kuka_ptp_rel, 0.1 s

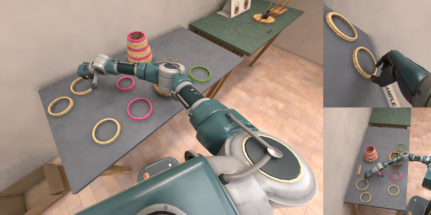R joints 73 5 -82 58 63 -28 -10, 713 190 64, 42 15 -89, 41 85 34, 17, tips 15 25 124, 15 69 126, 6 44 74, -10 40 66, -21 39 59. Torso joints 629. Base. Camera 117 -26 534, 47 -19 -86, -38 -93 0

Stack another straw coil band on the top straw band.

PTP_REL {A1 -0.51, A2 -0.33, A3 -0.06, A4 -0.46, A5 -0.82, A6 0.38, A7 0.52}
GRIP(16.4)
